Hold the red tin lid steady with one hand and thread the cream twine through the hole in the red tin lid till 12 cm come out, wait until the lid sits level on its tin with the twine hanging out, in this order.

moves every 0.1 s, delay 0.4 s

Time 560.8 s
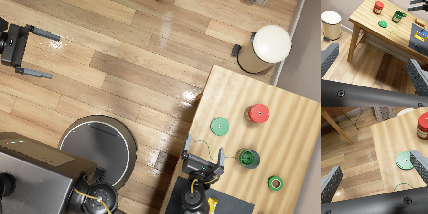C586 R536716236525562574592510461110e512672123 L419685301586548483488487402110e309684329

hold
R502500501
R510501504501501499500
R523503509501503499500
R538506515501506498500e523513517
R551512520500508497500e532522526
R562519524499509495500e536527533
R567528526497510495500e537526541
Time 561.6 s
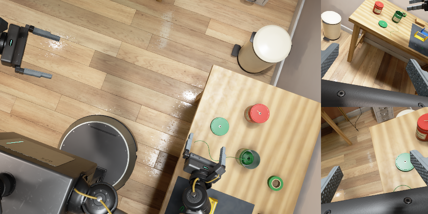C586 R540716238527561574591509459110e514673125 L419685301586548484488487402110e309684329

R566536527494511494500e536527546
R563543527491511494500e534528551
R556546525488510493500e530526554
R547545522487509493500e524524552
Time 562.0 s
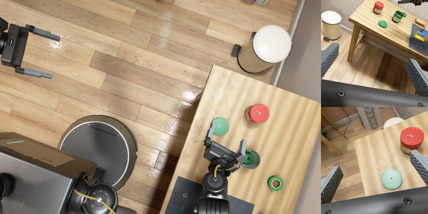C586 R560722246537561571587505451110e524680134 L419685301586548484488487402110e309684329

R536541518487507493500
R527533514488505494500
R518524509490504495500
R510514505494503497500
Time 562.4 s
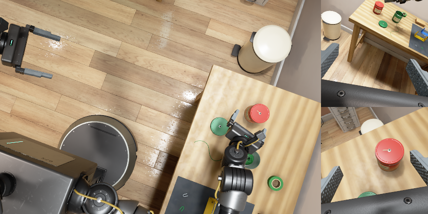C586 R587742257552566554578489439110e540693159 L419685301586548484488487401110e309684329

R504506502
hold
hold
hold
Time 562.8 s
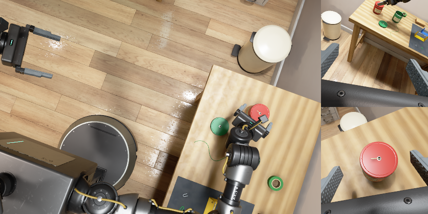C586 R595752262558569542574476437110e544698170 L419685302586548484488487402110e309684329

R502503501
R505508502
R508514503
R510517503500500500494
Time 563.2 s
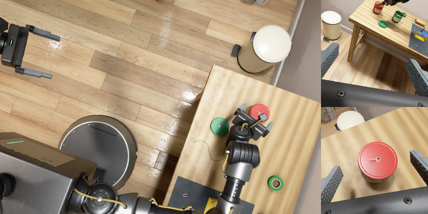C586 R596753262559570541573475437110e544699172 L419685301586548484488487402110e309684329

R510519503
R509518503500500500496
R506515502
R505511501e501500504
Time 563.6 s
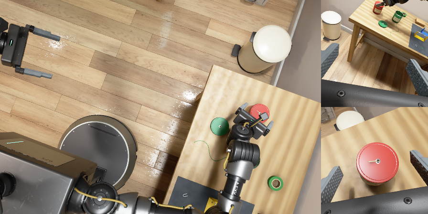C586 R598757263559570541573475437110e545700173 L419685301586548483488487402110e309684329

R503506500
hold
hold
hold
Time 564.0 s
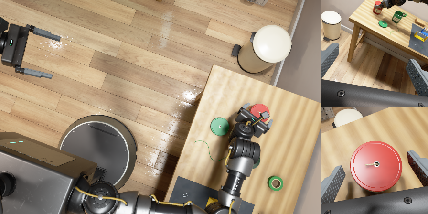C586 R602765264559570541573475437102e545703176 L419685301586548483488487402110e309684329

R501501501500500500492
R503503502
R502503502
R500501501500500500492
hold
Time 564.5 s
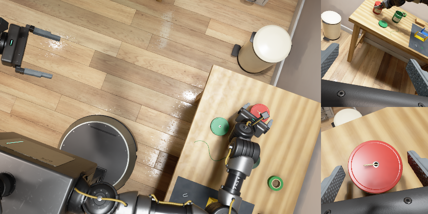C586 R602765264559570541573475437102e545702176 L419685301586548483488487402110e309684329

R500500500500500499492
hold
hold
hold
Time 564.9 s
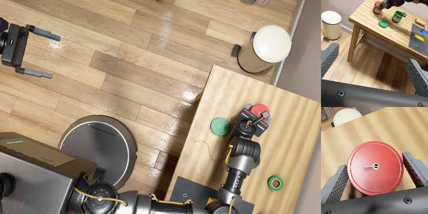C586 R603766264559570541573475437087e545703177 L419685301586548483488487402110e309684329

R500500500500500500492
hold
hold
R500496500500500501500
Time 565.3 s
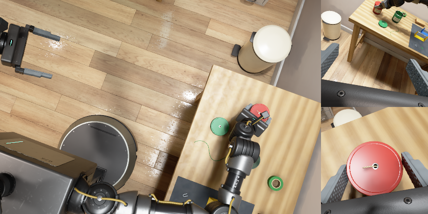C586 R603766265559569541573475437084e545703177 L419685301586548484488487402110e309684329

R500490500501500502500
R500482500502500502500
R498476500
R491469502501497501500
R481464506500494500500
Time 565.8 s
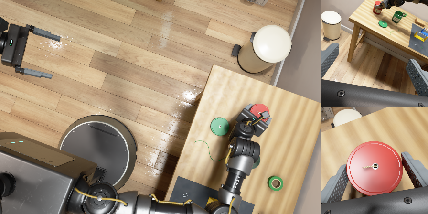C586 R603765265558570541574476437083e545702176 L419685301586548483488487402110e309684329

R465474511500490500500
R451486516500486500500
R444494518500484500500
R444496517500484501500 L499500500500500500492
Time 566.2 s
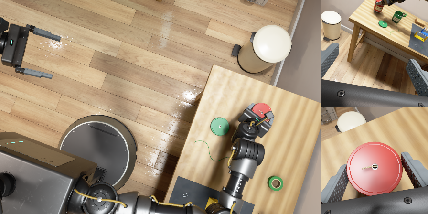C586 R601755265556570544576478438083e545699174 L419685301586548483488487402110e309684329

R442497518500483501500
R442496518500483500500
R443496517500484500500 L500500500500500500492
R442496517500484500500
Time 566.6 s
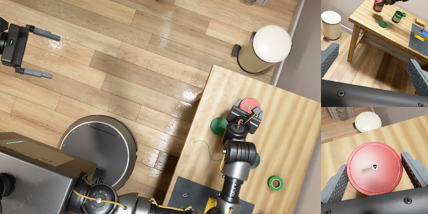C586 R581749271547570554586478454083e544698172 L419685301586548483488487402110e309684329

R442497517500483501500 L500500500500500500492
R443496517500483501500 L500500500
R442496517500483501500e503501520 L503504500500498501492
R442496517500484500500 L507509500501497502500
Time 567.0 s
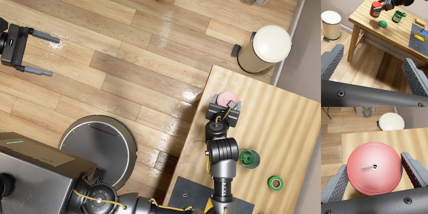C586 R561747277536570562593478471083e545698173 L419685301586548483488487402094e309684329

R442495517500484500500 L514518499501495504492
R442496516500483500500 L520524499502493506500
R444496515500484500500 L524528499502491507492
R443496515500484500500 L524529500502490508500
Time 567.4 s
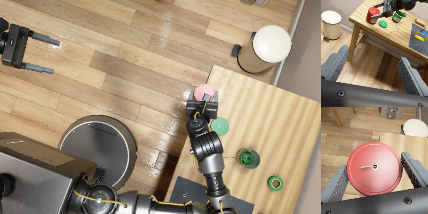C586 R535746285518570569598478497083e546700182 L420686301586549485490487401078e310684329

R443496515500484501500 L523529500502490507492
R442496516500483501500e495500541 L523529500502491507500
R443496515500483500500 L523529499502491507492e536483496
R442495515500484500500 L523528499502490508500e536476493
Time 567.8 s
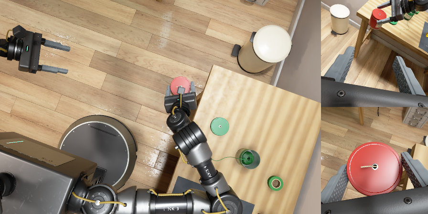C586 R514744291504570571596478516083e546701192 L427694301583555493499489401062e319682330

R443495514500484500500 L522528499502490507492e535475490
R443495513500484500500 L522528499502491507500e539481489
R447496513500485500500 L522528500502491507492e540484488
R453496512500487501500 L521526499502491507500e539483486
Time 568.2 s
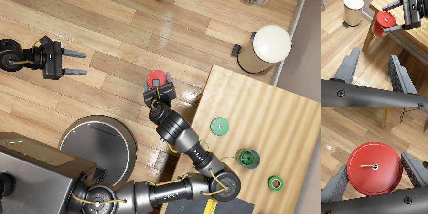C586 R488743298485570570589478541083e544702214 L438708301576564506515492401046e338675329

R465498508500490501500 L516521499502493506500e531486487
R478498504501493500500 L510513499501496503500e520493491
R490498502 L505506499501498501500e510498496
R496499501500499500500 Le504500499
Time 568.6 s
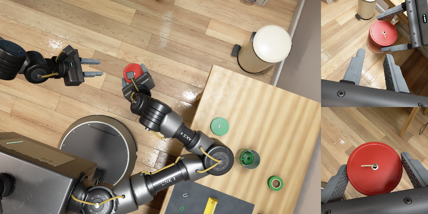C586 R465741304471571565578478559083e537702232 L447720301567572518528497404030e354668324

L499500500500500500497
L500500500500500500497
hold
L500499499
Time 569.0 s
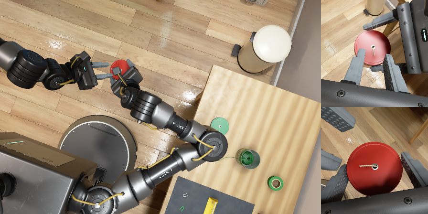C586 R457741306465570562573478565083e535702237 L451725301563574522533500406030e359667322

hold
hold
hold
L503505501
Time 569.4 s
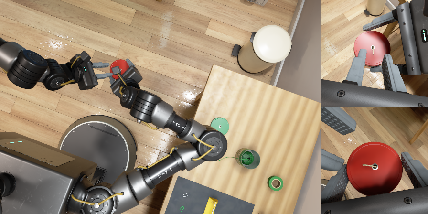C586 R457741306465570562573478565083e535702237 L451725301563574523534500406027e360667322

L507510503
L511516504
L513518505
L511517504
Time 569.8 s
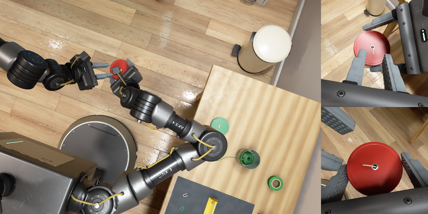C586 R457741306465570562573478565083e535702237 L451725301563574523534500406027e360667322

L508513502500500500497
L506510501
L504508501
L502506501
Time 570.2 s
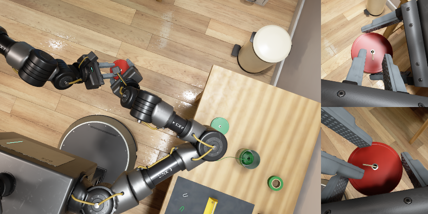C586 R457741306465570562573478565083e535702237 L456731302563574523534500406027e363672323

hold
hold
L500499500500500500492
hold
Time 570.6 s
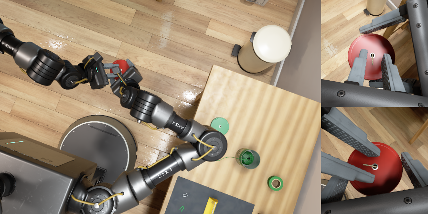C586 R457741306465570562573478565083e535702237 L458736303563574523534500406024e365676323

L500500500500500500493
R500499500
L499500500500500500497
hold
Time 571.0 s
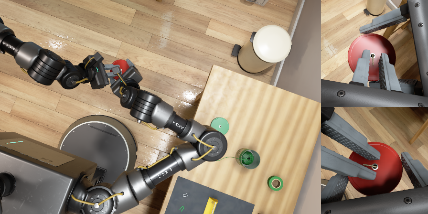C586 R457741306465570562573478565083e535702237 L458736303563574523534500406016e365676323

L500499500500500500497
hold
hold
hold
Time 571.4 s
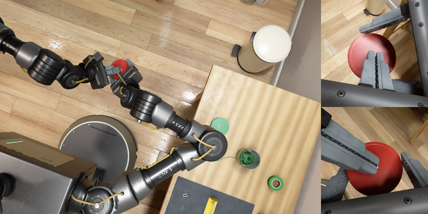C586 R457741306465570562573478565083e535702237 L458736303563574523534500406001e365676323

L496495500
L492491501
L488487503
L485486503
L481486502
